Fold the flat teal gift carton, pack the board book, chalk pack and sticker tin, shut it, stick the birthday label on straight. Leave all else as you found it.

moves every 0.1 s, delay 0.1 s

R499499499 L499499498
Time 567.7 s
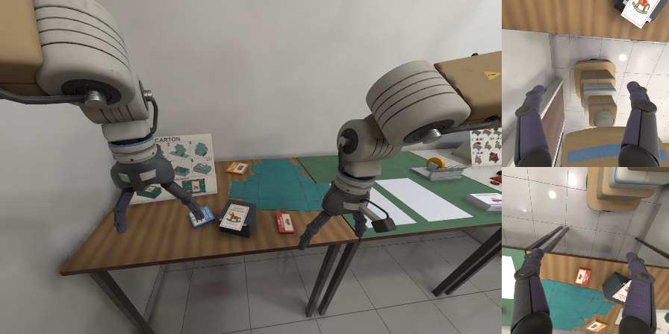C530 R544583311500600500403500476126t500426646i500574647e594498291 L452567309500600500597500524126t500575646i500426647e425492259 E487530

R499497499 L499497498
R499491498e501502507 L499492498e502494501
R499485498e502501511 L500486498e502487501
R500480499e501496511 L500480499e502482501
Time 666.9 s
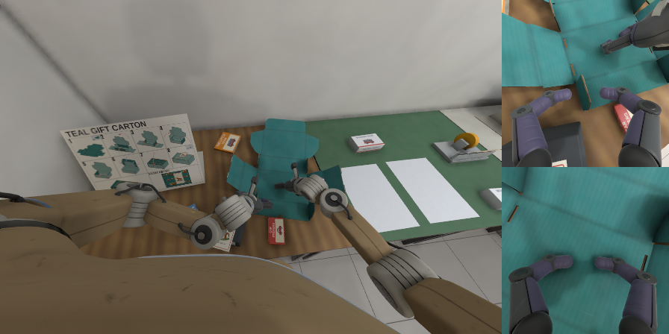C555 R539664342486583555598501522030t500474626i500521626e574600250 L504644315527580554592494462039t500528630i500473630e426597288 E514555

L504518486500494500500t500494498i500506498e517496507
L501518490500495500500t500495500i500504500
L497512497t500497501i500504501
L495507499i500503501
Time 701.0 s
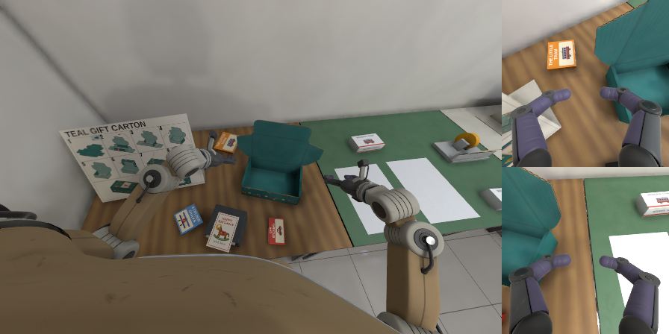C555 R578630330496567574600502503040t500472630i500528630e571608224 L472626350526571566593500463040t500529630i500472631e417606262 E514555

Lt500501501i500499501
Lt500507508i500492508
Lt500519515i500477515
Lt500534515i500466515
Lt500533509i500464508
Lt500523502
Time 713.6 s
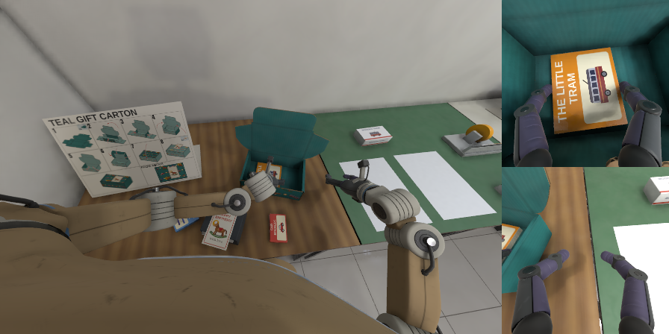C555 R577630329496567574600502504049t500466646i500532646e571608223 L515646338518578560596499472105t500561647i500440648e440598285 E514555

R500475499e500477502 L499476500t500501500i500501500e501477500
R500475498e500478502 L499476498i500500499e501479499
R499478499e501479501 L499478499i500499499e501479499
R499486500e502482499 L499485499t500501499i500498499e502483497
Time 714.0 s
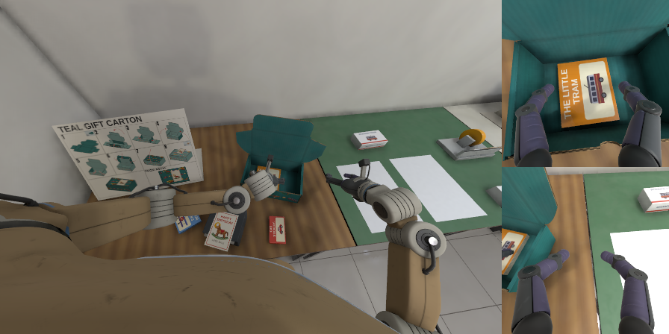C555 R578629330496567574600502503049t500466646i500532646e571608224 L515645339518578560596499472104t500562647i500441648e440598286 E514555

R499493499 Li500498499
Li500498499
hold
hold
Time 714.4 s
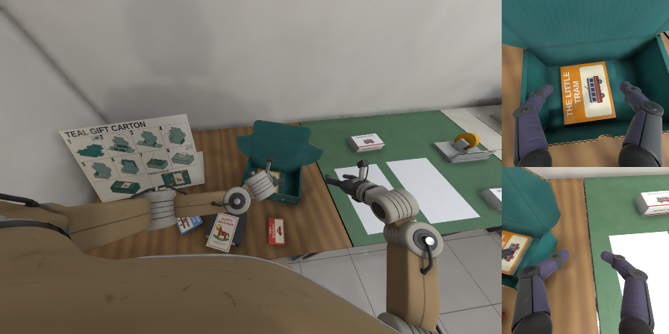C555 R578631330496567574600502503049t500466646i500532646e571608223 L515647339518578560596499472107t500562646i500439647e440598285 E514555

hold
L495475501501499501500t500503500i500497500
L486455501502499501500
L467462494503504500500t500502500i500498500
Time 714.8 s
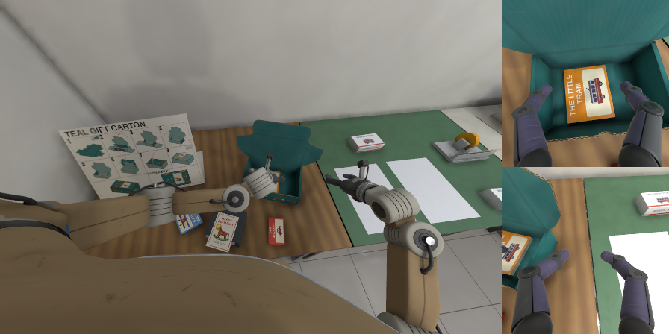C555 R577631330496567574600502503049t500466646i500532646e571608223 L514640339517577561596500473111t500564646i500437647e439597287 E514555

L449481485504509500500t500499500i500501500
L439493478504512500500i500501500
R499498499 L439498476504514499500t500498500
L440500474503515500500t500495501i500506501e421491463
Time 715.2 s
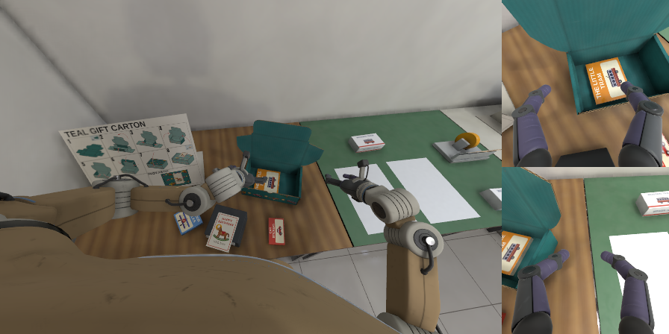C555 R578631330496567574600502504049t500466646i500532646e571608223 L493632333526574562592501460111t500564646i500437647e416594290 E514555

L441501472504515500500t500499500i500501500e422478462
L443501470503516501500t500495501i500509501e426459470
L444500468502517501500t500501500i500499500e433443478
L445500467500517501500t500497501i500506501
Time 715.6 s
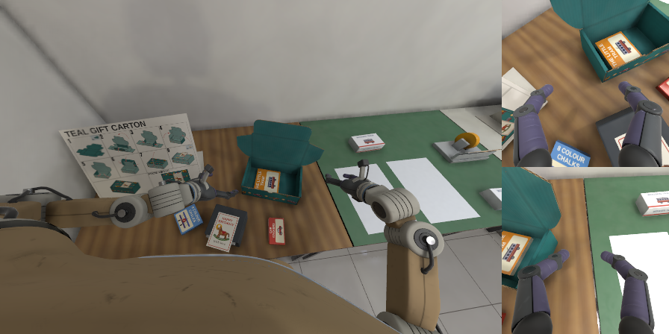C555 R578630330496567574600502504049t500466646i500532646e572608224 L469632322540571558580504440102t500560647i500442647e384584276 E514555

L445500466499517501500t500502499i500499499
L446505466498517502500t500498500i500505500
L450513467497516502500t500501499i500497499
L462529473494513503500
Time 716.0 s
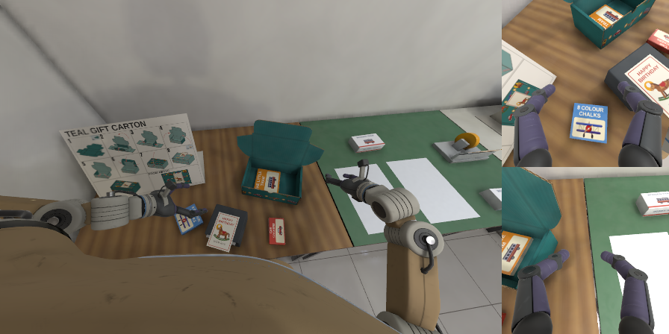C555 R578630330496567574600502504049t500466646i500532646e572608224 L446634307551573546563505423099t500560646i500444647e364555269 E514555

L476540479492509503500
L489529488495505502500
L496510495i500499500
hold
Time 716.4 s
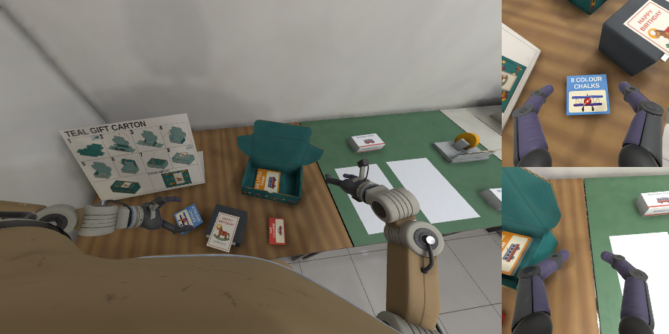C555 R578630330496567574600502503049t500466646i500532646e572608224 L437647300553577534554500416104t500561646i500441647e363551267 E514555

L501498498
L501501498t500498500i500502500
L498516496499500501500t500499500i500501500
L496530495t500499500
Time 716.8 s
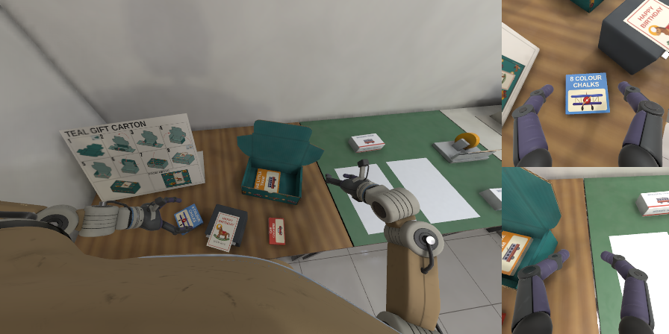C555 R578630330496567574600502503049t500466646i500532646e572608224 L437649300553578534554500416102t500560646i500441647e363552268 E514555

L497529495t500494501i500508501
L499519497t500499500i500501500
L501508499t500493501i500511501
L501502499t500501500i500498500
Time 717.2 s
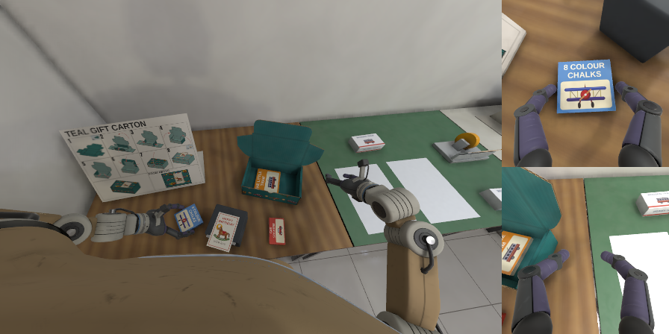C555 R578630330496567574600502503049t500466646i500532646e572608224 L436660298553578533554500416095t500557646i500445647e365560266 E514555

hold
Lt500498499i500501499
hold
Lt500493500i500510500
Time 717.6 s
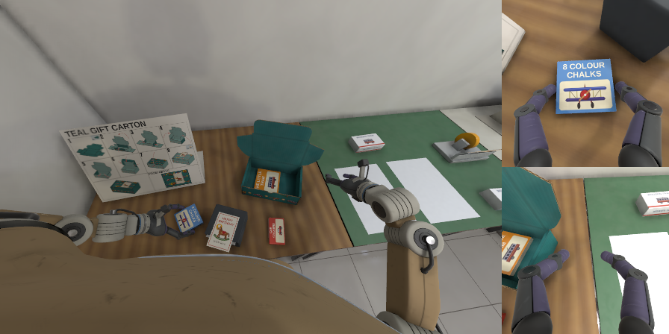C555 R578630330496567574600502503049t500466646i500532646e572608224 L436660298553578534554500416092t500554646i500446647e365561266 E514555

Lt500483500i500526499
Lt500478499i500532497
Lt500472497i500542493
Lt500471496i500543492
Lt500469495i500545490
hold
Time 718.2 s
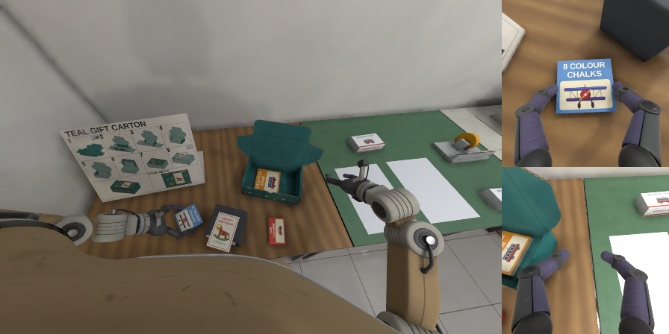C555 R578630330496567574600502503049t500466646i500532646e572608224 L436660298553578534554500416083t500550646i500450647e365561266 E514555

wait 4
L502499499
hold
hold
hold
L501477499
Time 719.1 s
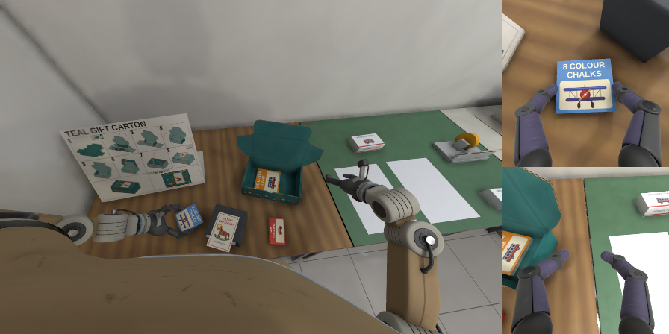C555 R578630330496567574600502503049t500466646i500532646e572608224 L436660298553578534554500416083t500550646i500450647e365561266 E514555

L501455499
L503446500
L506450503500500499500
L512459513502504496500
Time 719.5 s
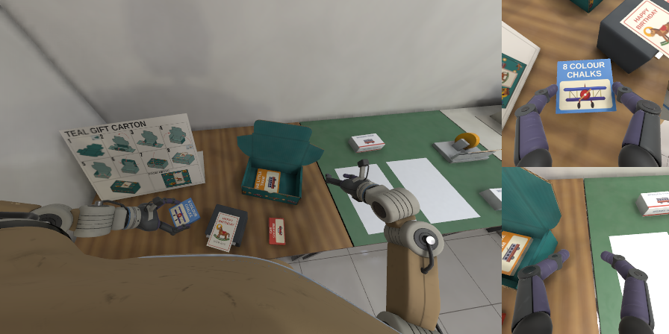C555 R578630330496567574600502503049t500466646i500532646e572608224 L437643299552578534554500416083t500550646i500450647e362549267 E514555

L520471524504509493500
L532485530503506493500
L543495532502499494500
L549499530502494495500
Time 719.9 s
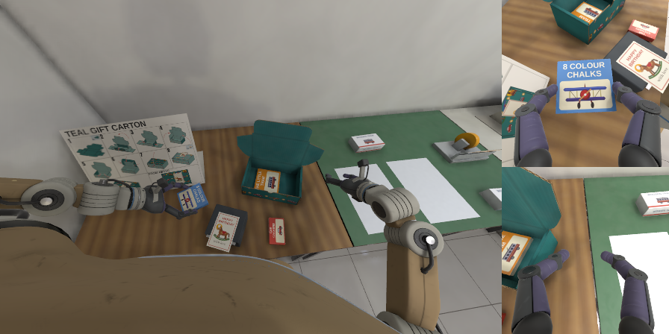C555 R578630330496567574600502503049t500466646i500532646e572608224 L448633309561572532548499412083t500550646i500450647e362546270 E514555

L552499528502491496500t500471496i500544491
L552499526501489497500e531549520
L553499526500487497500e538548522
L553498524500485498500e545546522
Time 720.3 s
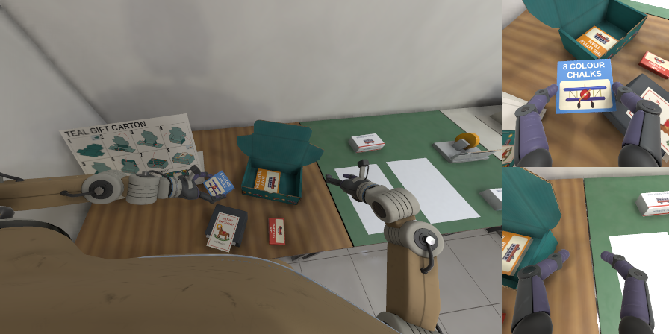C555 R578631330496567574600502503049t500466646i500532646e572608224 L469634322560568542559497419083t500550646i500450647e372568276 E514555

L554498523499483499500
L555498521499481499500
L555497519498479500500
L552498514496475502500e579533509
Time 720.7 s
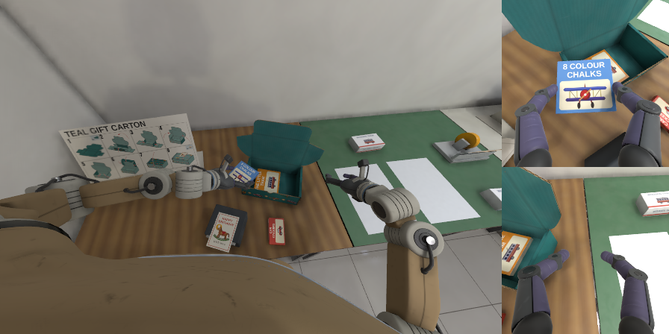C555 R578630330496567574600502503049t500466646i500532646e572608223 L492634333549568555578495437083t500550646i500450647e394587285 E514555

L547499508495474505500
L535500498493474508500
L521499492493476509500
L509499493496485506500
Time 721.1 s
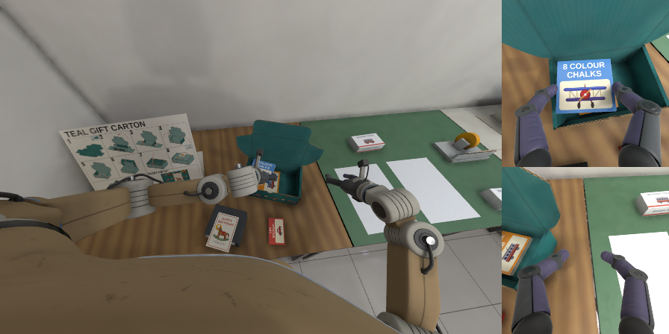C555 R578630330496567574600502503049t500466646i500532646e571608223 L508634336521576561595497470083t500550646i500450647e426595291 E514555

L502499496499494502500
L498499498
hold
hold
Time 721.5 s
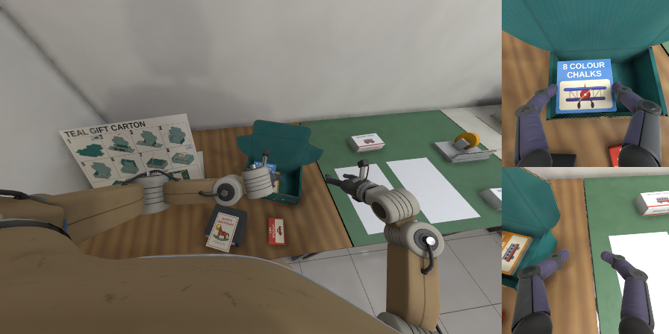C555 R578630330496567574600502503049t500466646i500532646e571608223 L510634335513578561598500479083t500550646i500450647e435593293 E514555

hold
L499499499
L498499499
hold
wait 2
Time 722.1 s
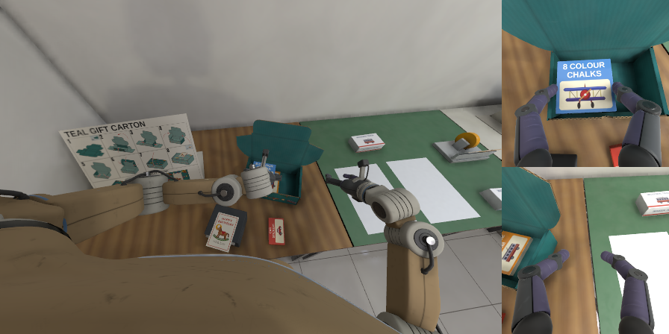C555 R578630330496567574600502503049t500466646i500532646e571608223 L509634335513578561598500479083t500550646i500450647e435593293 E514555

L512516507500501500500
L522533514
L517543511e524508484
L505542503
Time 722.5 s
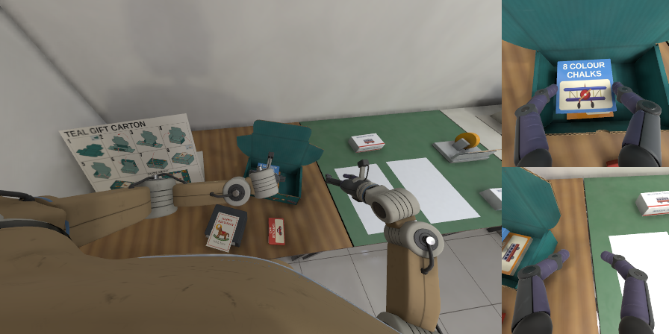C555 R578630330496567574600502503049t500466646i500532646e571608223 L515644339513578561598501479083t500550646i500450647e440594291 E514555

L499532499
L498518499t500477498i500534495
L498508499t500492500i500512500
Lt500501500i500499500
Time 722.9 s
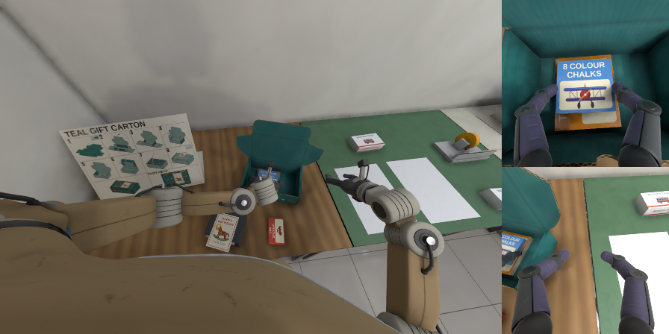C555 R578630330496567574600502503049t500466646i500532646e571608224 L516656340513578561598500479084t500550646i500449647e444597286 E514555

Lt500503500i500497500
Lt500504500i500497500
hold
Lt500502500i500498500
hold
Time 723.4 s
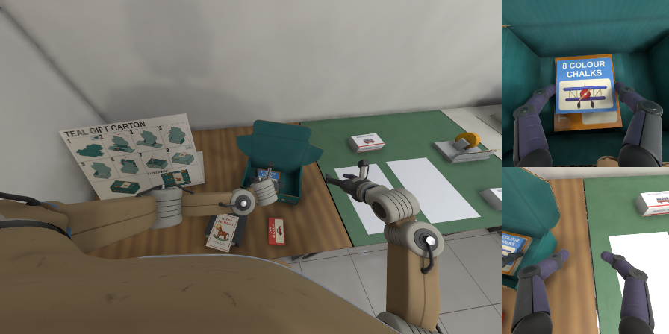C555 R578630330496567574600502503049t500466646i500532646e571608224 L515656340513578561598500478092t500554646i500446647e444597286 E514555

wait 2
L499473500t500504500i500497500
L498448499500501500500t500506500i500494500
L493442494502507500500i500496500
L489450488504514500500
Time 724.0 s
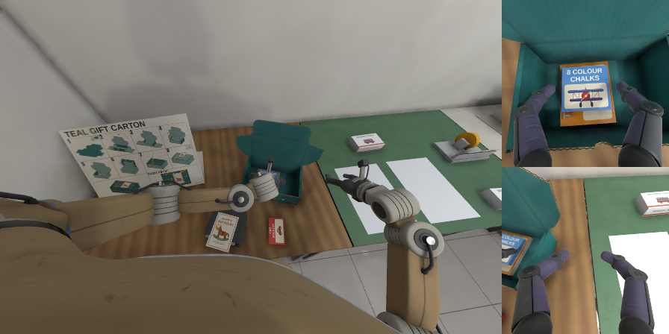C555 R578630330496567574600502503049t500466646i500532646e571608223 L515646339514578561597500478099t500558646i500442647e441596288 E514555

L491467480505521500500
L498483474506526499500t500501500i500499500
L505491471506529499500e472511481
L510493471506530499500t500501500e479515472
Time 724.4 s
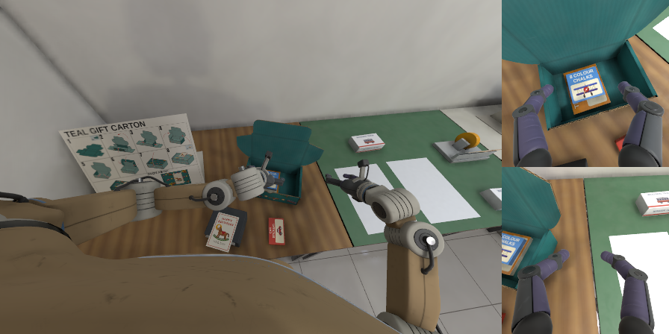C555 R578630330496567574600502504049t500466646i500532646e571608223 L513631332532574559587502451104t500561646i500440647e428596289 E514555

L513493471505530499500i500499500e489517466
L514494471505529500500t500501500i500499500
L514495469505530500500
L514496467503530501500t500501500i500499500
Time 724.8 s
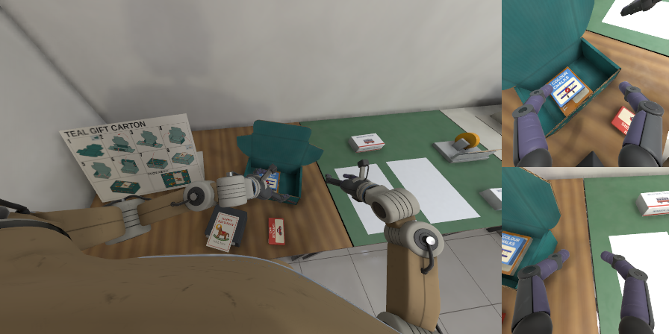C555 R578630330496567574600502503049t500466646i500532646e571608224 L519629320556569546558507419106t500562646i500439647e423602278 E514555

L512498464502530502500i500499500e513499505
L509502462500529504500i500499500e513494517
L503514460496527506500i500499500
L497527460493523507500
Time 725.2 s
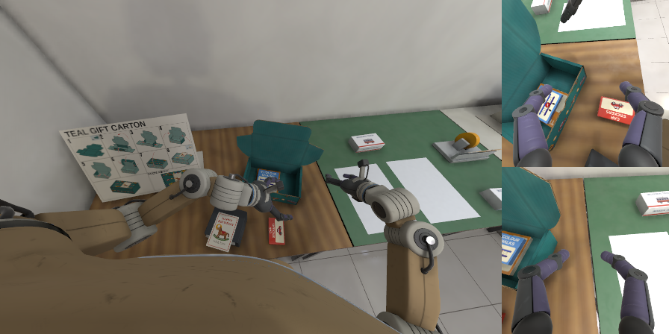C555 R578630330496567574600502503049t500466646i500532646e571608224 L525628304568570522519512403108t500563646i500438647e426603277 E514555

L490540468491514507500
L486547477491506507500
L490531488494502504500
hold
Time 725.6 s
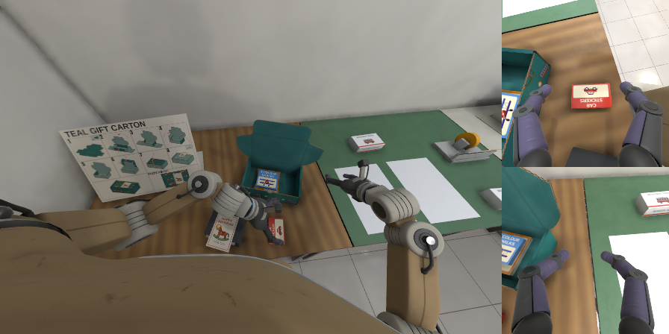C555 R578630330496567574600502503049t500466646i500532646e571608224 L522644290564577499496502400108t500563646i500438647e426603276 E514555

hold
hold
L500499499
L500502499t500498500i500501500
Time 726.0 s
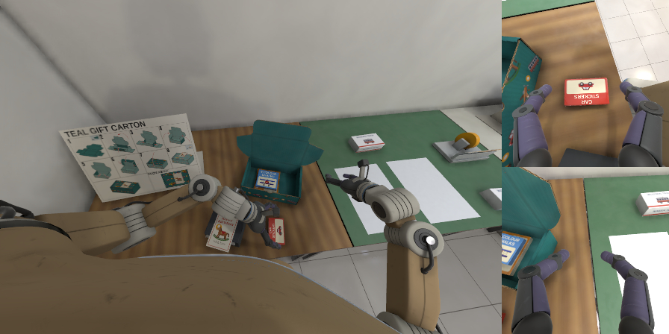C555 R578630330496567574600502503049t500466646i500532646e571608224 L521647289563578497495499400108t500563646i500438647e425603275 E514555

L500516498t500499500
L500530498t500499500i500500499
L499529499t500494501i500508501
L498520499t500499500i500501500
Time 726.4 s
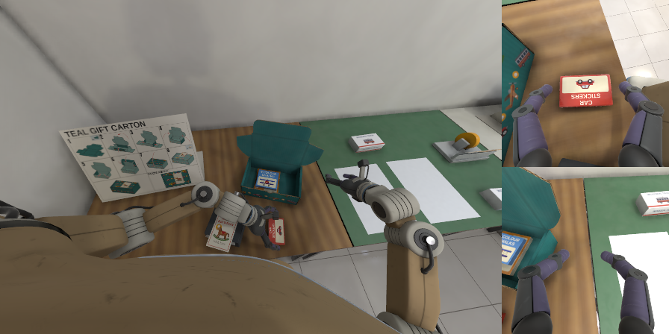C555 R578630330496567574600502503049t500466646i500532646e571608224 L521656289562578496495499400106t500561646i500439647e425604273 E514555

L498510500t500493501i500512502
L499503500t500502500i500498500
hold
Lt500498499i500502499
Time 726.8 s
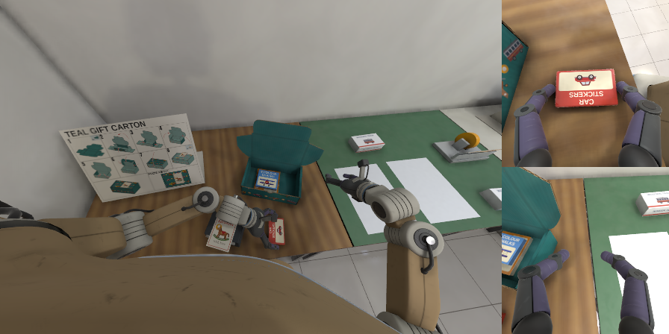C555 R578630330496567574600502503049t500466646i500532646e571608224 L521660289563578497495500400098t500558647i500443647e424605271 E514555

hold
hold
Lt500494501i500510501
Lt500485500i500523500
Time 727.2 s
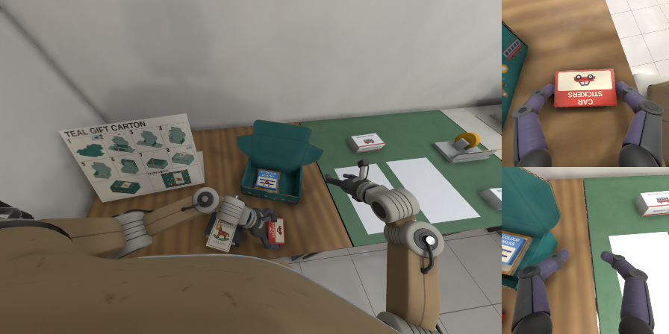C555 R578630330496567574600502503049t500466646i500532646e571608224 L521660289563578497495500400095t500555646i500444646e424605271 E514555

Lt500484500i500525500
Lt500483499i500528499
Lt500473498i500542495
Lt500472497i500545493
Lt500470496i500547492
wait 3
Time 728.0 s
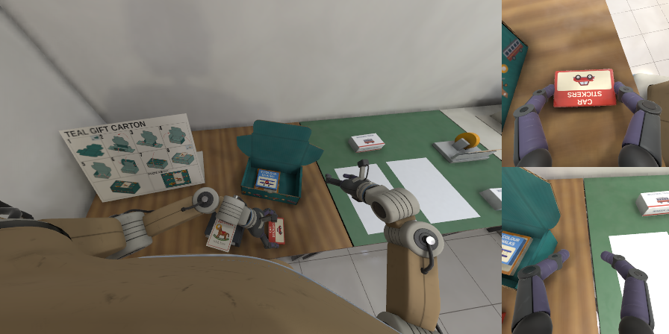C555 R578630330496567574600502503049t500466646i500532646e571608224 L521660289563578497495500400088t500551646i500446647e424605271 E514555

L500476499
L501452499e506495516
L501444501500499500500e511492523
L500448505500496500500e512488528
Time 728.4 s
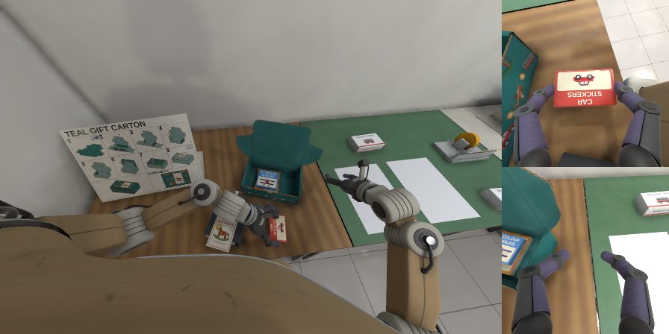C555 R578630330496567574600502503049t500466646i500532646e571608224 L521647289563578497496500400088t500551646i500446647e425604273 E514555

L501462515499487500500e510490521
L502475525498478499500e509496510
L502482531498473498500e508500502
L500485534498472498500e508502496
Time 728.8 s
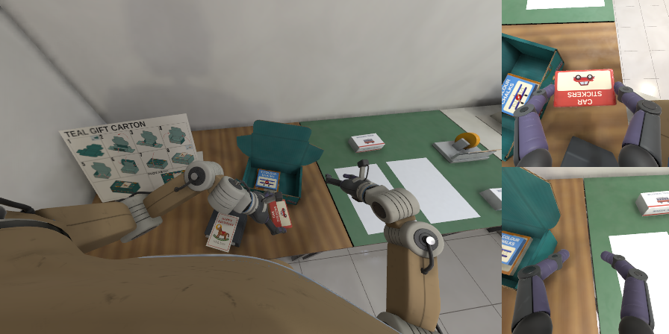C555 R578630330496567574600502503049t500466646i500532646e571608224 L521633297563577511520498402088t500551646i500446647e428601281 E514555

L494491536499472498500e505507482
L485496538500471498500e495512472
L469503536502475498500e474507479
L457505536504478499500e456498495
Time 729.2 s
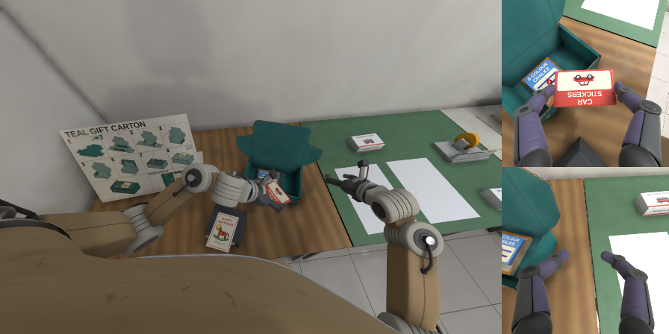C555 R578631330496567574600502504049t500466646i500532646e571608223 L517631314556576534557495418088t500551646i500446647e430604275 E514555

L458505533504479500500e454490509
L467505528503477500500e466485520
L486503524501474502500e493483535
L506500520499472503500
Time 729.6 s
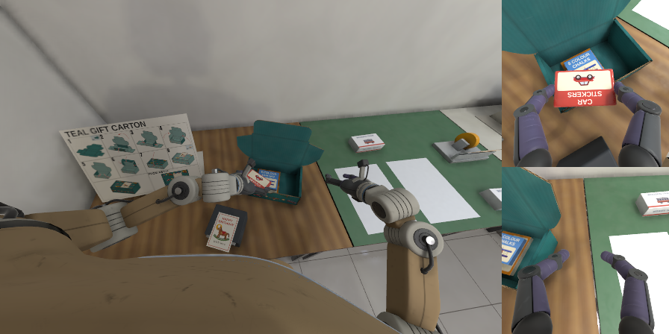C555 R578630330496567574600502503049t500466646i500532646e572608224 L502635327541575552580497441088t500551646i500446647e415601276 E514555

L519498518498471504500
L522497517498473504500
L515496509499483502500
hold
